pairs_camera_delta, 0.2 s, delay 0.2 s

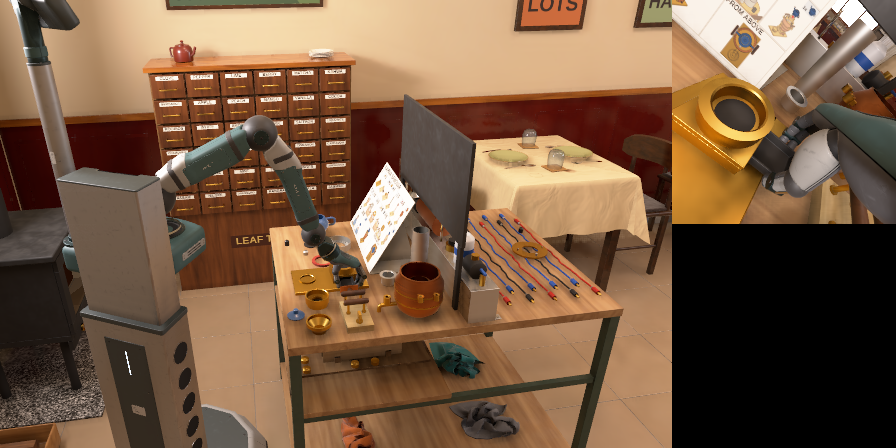R 39 198 1779, 0 89 46, 99 -8 15, 43, tips 15 18 124, 21 75 125, 4 76 125. Base. Camera 974, -1 -90 -43

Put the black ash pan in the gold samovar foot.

position x=-1 y=-4 z=+10 rotation rx=+0.0 ry=-0.5 rz=-0.2 grip=-15 thumb thumb_x=+2 thumb_y=+23 thumb_z=-6 index index_x=+0 index_y=-16 index_z=-4 middle middle_x=+0 middle_y=-7 middle_z=-2 | base forward=+0 left=+0 turn_left=+0.0
